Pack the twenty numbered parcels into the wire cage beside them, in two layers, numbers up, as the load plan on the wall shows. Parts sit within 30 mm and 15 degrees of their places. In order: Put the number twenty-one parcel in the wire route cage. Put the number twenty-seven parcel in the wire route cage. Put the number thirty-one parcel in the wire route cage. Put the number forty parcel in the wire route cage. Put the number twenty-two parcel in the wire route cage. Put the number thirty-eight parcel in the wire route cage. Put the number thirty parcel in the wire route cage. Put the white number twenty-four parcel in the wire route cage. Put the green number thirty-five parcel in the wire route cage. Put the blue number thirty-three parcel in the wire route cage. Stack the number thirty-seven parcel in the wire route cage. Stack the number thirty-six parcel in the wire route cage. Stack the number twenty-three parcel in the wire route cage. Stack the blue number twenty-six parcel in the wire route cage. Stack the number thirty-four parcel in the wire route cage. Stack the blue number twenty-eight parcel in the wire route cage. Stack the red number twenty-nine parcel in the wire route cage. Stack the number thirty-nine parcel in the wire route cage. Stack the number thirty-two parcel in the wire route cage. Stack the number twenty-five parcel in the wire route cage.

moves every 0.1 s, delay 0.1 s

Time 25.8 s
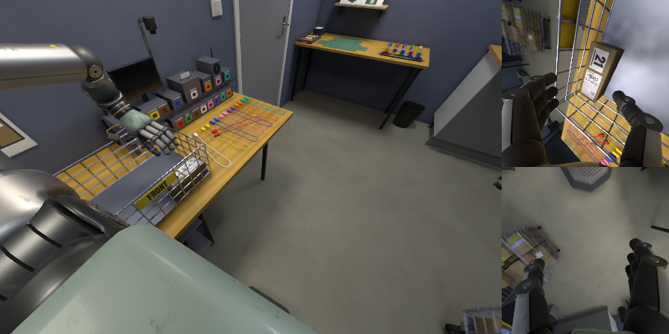C549 R614555276499600500447499585126t500425645i523574647m500574647r477574647e610486201 L422606362553583483421556525086t500553645i523449647m500449647r477449647e380520299 E529549

L470482490501478505500e489485458
L464483489501475506500
L460486488500472506500
L459489488499471507500
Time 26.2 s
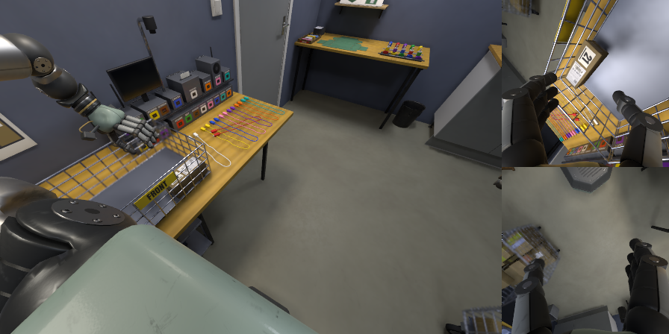C549 R614555276499600500447499584126t500425645i523574647m500574647r477574647e610486201 L406599358549587503413549494086t500553645i523449647m500449647r477449647e375515279 E529549

L458492488498470507500
L457495488498470507500e494503468
L458498489497470507500e496503474
L459499489496471506500
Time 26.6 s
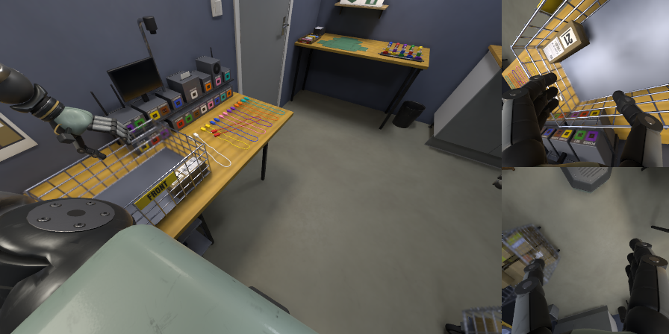C549 R614555276499600500447499585126t500425645i523574647m500574647r477574647e610486201 L387597354533592520421539453086t500553645i523449647m500449647r477449647e372516264 E529549

L459499489496471506500
L458498490495471505500
L458498489494470504500
L459498490494471504500
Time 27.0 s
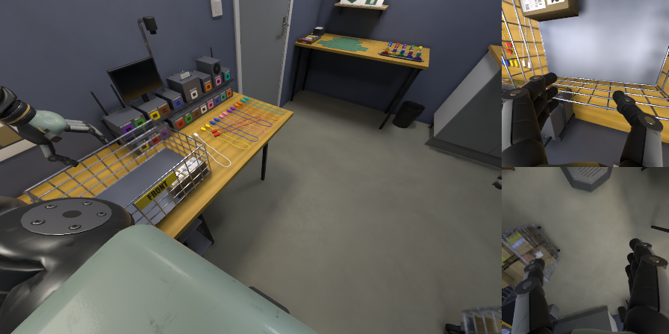C549 R614555276499600500447499585126t500425645i523574647m500574647r477574647e610486201 L368597350517596523448529420086t500553645i523449647m500449647r477449647e373515260 E529549

L458499490494471504500
L458499490494470503500
L458499490493470502500e503494516
L458499490493471501500e504494521
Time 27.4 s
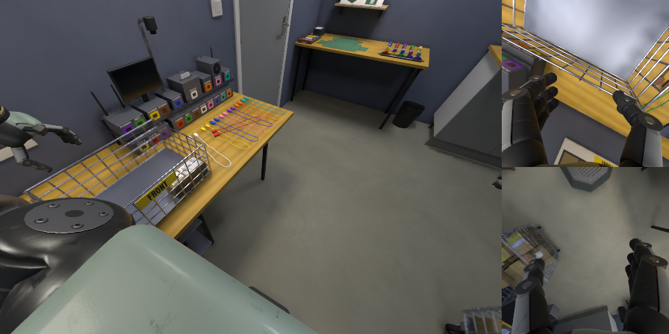C549 R614555276499600500447499585126t500425645i523574647m500574647r477574647e610486201 L349597346503598518488518402086t500553645i523449647m500449647r477449647e373514264 E529549

L458499491493470501500
L459499491493471500500e505497531
L459500491493471499500e506499537
L461505491494472498500e505507539
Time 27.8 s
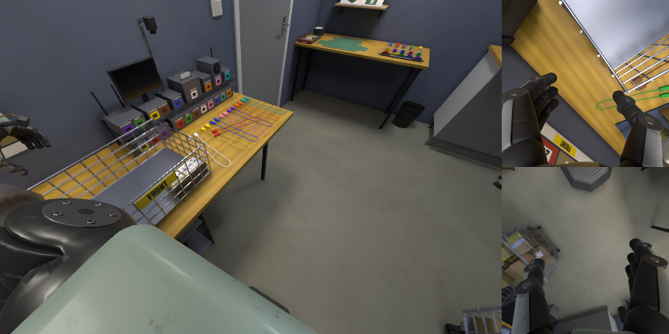C549 R614555276499600500447499585126t500425645i523574647m500574647r477574647e610486201 L330597343498600507532507406086t500553645i523449647m500449647r477449647e376513277 E529549

L466509492495475498500e504513539
L475512494496480498500e502516532
L485512496497486499500
L494507497499493500500
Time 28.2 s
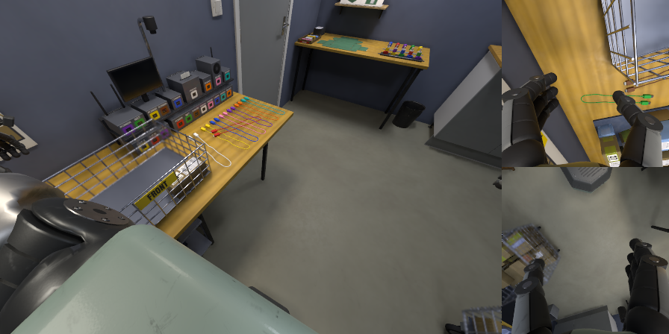C549 R614555276499600500447499585126t500425645i523574647m500574647r477574647e611486201 L319603340500600500560500420086t500553645i523449647m500449647r477449647e377519291 E529549

hold
hold
hold
hold
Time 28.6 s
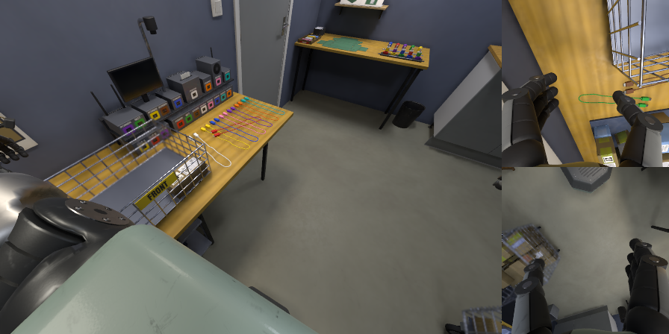C549 R614556276499600500447499585126t500425645i523574647m500574647r477574647e610486201 L319603340500600500561500421086t500553645i523449647m500449647r477449647e376520291 E529549

B496502506
B487507520
B475514536
B465519550
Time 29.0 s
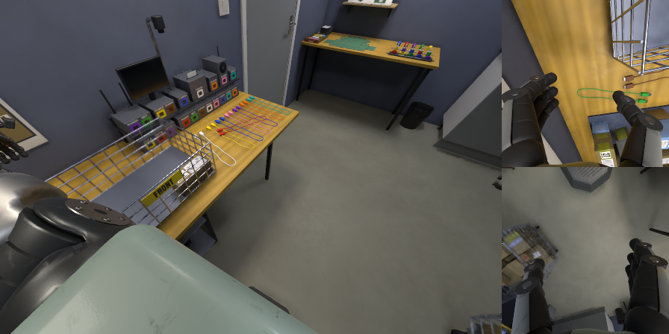C549 R613556276499600500447499585126t500425645i523574647m500574647r477574647e608486199 L317602339499600499561500421086t500553645i523449647m500449647r477449647e374520289 E529549

B458522560
B455523565
B456523565
B462520557
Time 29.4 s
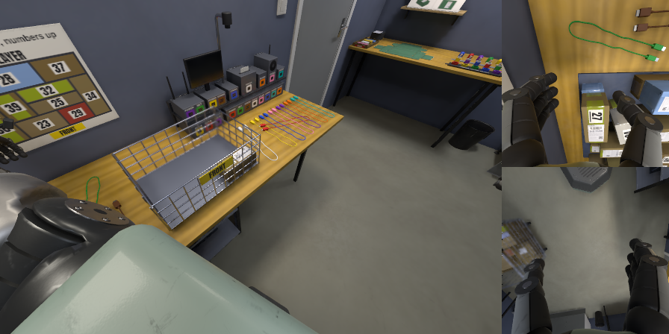C549 R614555276500600500446499584126t500425645i523574647m500574647r477574647e612486201 L319604340500600500561500421086t500553645i523449647m500449647r477449647e378520291 E529549

B470515546
B478511533
B490505516
hold
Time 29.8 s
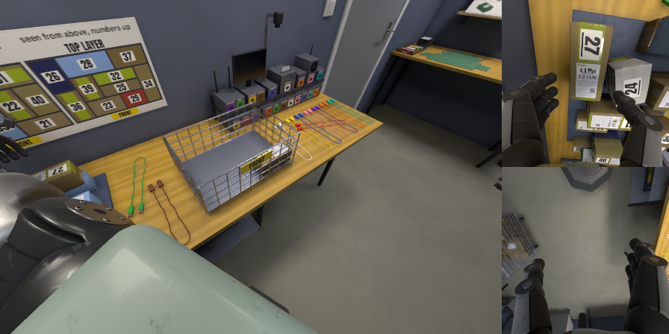C549 R615555276500600501447499585126t500425645i523574647m500574647r477574647e612486202 L319603340500600501561500421086t500553645i523449647m500449647r477449647e378519291 E529549

hold
hold
hold
L497501497
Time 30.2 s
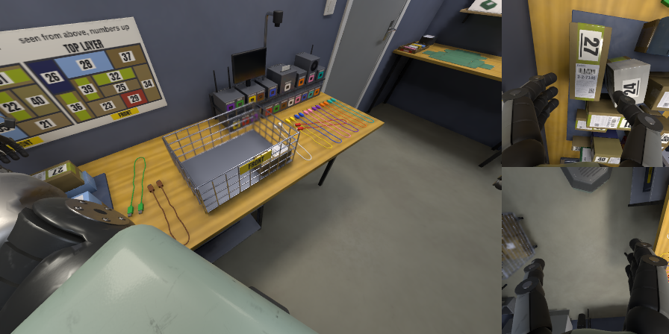C549 R614556276499600500447499585126t500425645i523574647m500574647r477574647e610486201 L318603340500600500561500421086t500553645i523449647m500449647r477449647e376520290 E529549

hold
hold
hold
hold
